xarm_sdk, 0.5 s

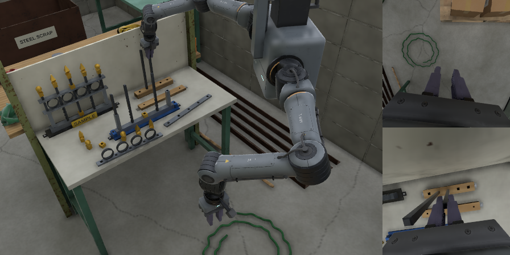R 578 -616 242, 14 -22 -97, -84 -54 0, 12. L 331 474 175, 0 0 -100, 92 38 0, 26. Base. Camera 411 1201 1260, -2 -75 -66, -100 7 -5
right.set_servo_cartesian([578.4, -616.0, 241.6, -180.0, -14.9, -57.1])
right.set_gripper_position(105)
left.set_servo_cartesian([331.1, 473.8, 175.0, -179.8, 0.2, 112.6])
left.set_gripper_position(239)
base.move(0.0, 0.0, 0.0)

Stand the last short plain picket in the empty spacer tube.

right.set_servo_cartesian([578.4, -615.0, 294.6, -180.0, -14.9, -54.1])
right.set_gripper_position(0)
left.set_servo_cartesian([331.3, 473.8, 175.0, -179.9, 0.1, 112.5])
